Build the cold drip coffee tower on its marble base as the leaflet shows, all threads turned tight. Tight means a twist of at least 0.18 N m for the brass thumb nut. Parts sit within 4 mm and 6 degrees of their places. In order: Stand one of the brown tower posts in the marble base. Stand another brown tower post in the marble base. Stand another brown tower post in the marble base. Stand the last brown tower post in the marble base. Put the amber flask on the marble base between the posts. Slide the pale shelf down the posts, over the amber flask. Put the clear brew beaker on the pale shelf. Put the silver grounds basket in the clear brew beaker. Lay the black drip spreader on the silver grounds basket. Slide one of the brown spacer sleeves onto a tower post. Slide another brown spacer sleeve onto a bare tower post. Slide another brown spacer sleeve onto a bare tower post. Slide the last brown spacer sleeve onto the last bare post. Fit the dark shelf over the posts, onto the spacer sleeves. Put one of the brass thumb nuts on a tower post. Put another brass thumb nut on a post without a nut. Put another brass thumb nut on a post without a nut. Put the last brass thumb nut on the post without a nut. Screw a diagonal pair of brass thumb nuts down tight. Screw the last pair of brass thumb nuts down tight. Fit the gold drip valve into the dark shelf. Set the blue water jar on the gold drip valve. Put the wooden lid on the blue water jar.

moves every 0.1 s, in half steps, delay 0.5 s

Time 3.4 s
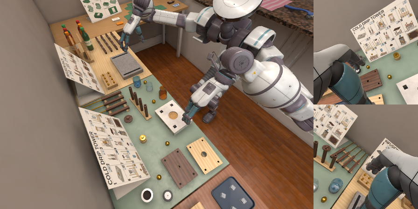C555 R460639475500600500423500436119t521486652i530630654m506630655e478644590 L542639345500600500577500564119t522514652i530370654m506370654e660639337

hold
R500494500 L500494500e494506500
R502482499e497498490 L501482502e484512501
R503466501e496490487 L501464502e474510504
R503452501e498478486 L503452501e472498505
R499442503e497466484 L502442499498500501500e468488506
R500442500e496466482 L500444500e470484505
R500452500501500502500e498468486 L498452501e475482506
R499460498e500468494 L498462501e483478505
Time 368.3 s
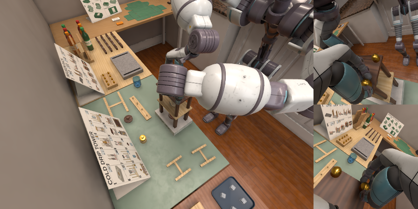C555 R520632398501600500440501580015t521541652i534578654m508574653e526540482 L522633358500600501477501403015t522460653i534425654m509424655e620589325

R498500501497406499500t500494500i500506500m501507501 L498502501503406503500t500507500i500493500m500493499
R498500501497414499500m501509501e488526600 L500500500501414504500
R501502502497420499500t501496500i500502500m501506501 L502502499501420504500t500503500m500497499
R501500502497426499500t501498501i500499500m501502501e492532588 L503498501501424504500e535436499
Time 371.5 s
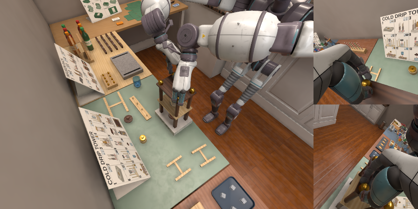C555 R519632398499600501559501419014t520541652i534577654m508574653e511579526 L522632359501600500525499597015t522461652i534426654m509424654e625550332

R503498497498570501500 L499500498503570501500e554532464
R503498497498570501500 L499500498503570501500t502476492
R503498497498572501500t505523492 L501498497501572502500m499512495e542528474
R503498495500572500500 L499498496503572501500
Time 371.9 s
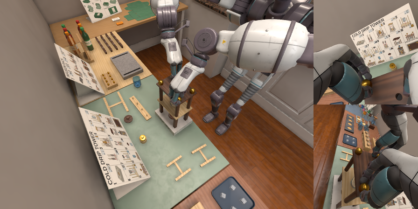C555 R520632398500600501508501400014t520541652i534576654m508574653e515570536 L522632358501600499572500570015t522461652i534426654m509424654e639554322

R501498496500572500500t506522492i497489496m500493497 L499498496503572501500
R501498496501574502500t506522493 L499500496503572501500
R501498496501574502500 L499498498503572501500e501570483
R501498496501574502500t505523492i498488496e501466422 L499498498503572501500t501477492i499512496
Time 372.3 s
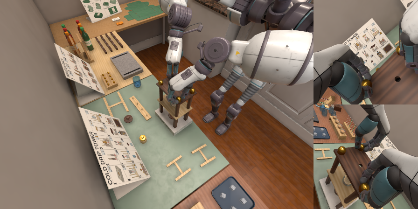C555 R520632398500600500461500408014t520540653i535576654m509574653e517562537 L522632358501600499596499528015t522461652i533426654m509424654e649559315

R501498496500574500500 L499500496503574501500
R501498496501578502500e506466406 L497500499502578499500
R501498496501582502500t505524492i497487496m500492497 L497500499502582499500t500478492i498511496m500511495
R501498496503588501500e509474396 L497500499502588499500
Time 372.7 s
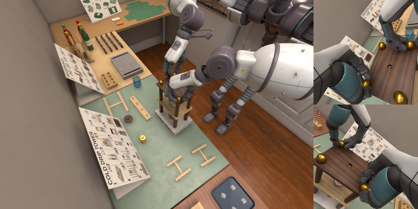C555 R520632398500600500421500438015t521540653i534577654m509574653e517558529 L522632358501600499598499479015t522461653i533426654m508425654e653567311

R499500496502598499500i497487495e511484394 L498500501502598499500
R499500496502608499500e520474391 L498500501499606498500
R499500498502614499500t505523492e537454390 L498500501499612498500
R499498498503606501500e541448405 L499500503499606498500
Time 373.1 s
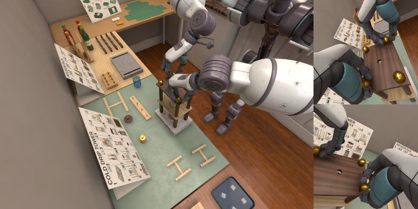C555 R520632398500600500401500485015t520541652i534577654m509575653e517552514 L522632358500600499574500433015t522461653i534426654m508424654e650580310

R499496498503568501500e531464438 L499500503499568496500
R500496500503528501500t506524491i497486495 L499498503499528496500t501477492m500512495
L501498502
Lt500479493m500511495
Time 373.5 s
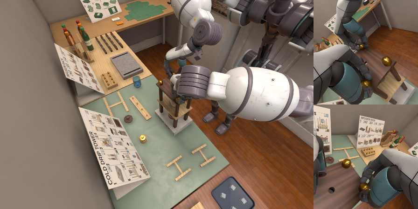C555 R520632398501600499414501551015t521541653i534577654m509575653e519548494 L522633358499600500516501401015t522461652i534426654m508424654e634589316

Rt504518495i498488497m500495498 Lt500485495i498507497m499509496
Rt503517495
Ri498488496 Li498507498
R500496500 Lt500483495m500509496
